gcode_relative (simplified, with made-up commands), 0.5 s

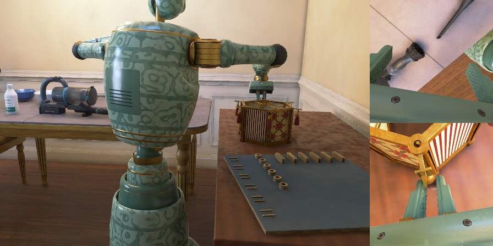R 481 -300 118, -49 -28 -83, -49 87 0, 16. L 341 392 241, 1 0 -100, -50 -87 0, 110. Base. Camera -1012 -920 435, 79 56 -25, 58 -81 1

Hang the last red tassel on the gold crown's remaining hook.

T1 G91 G1 X-2.1 Y-1.3 Z-3.4 A0.0 B0.0 C0.0 S30.7
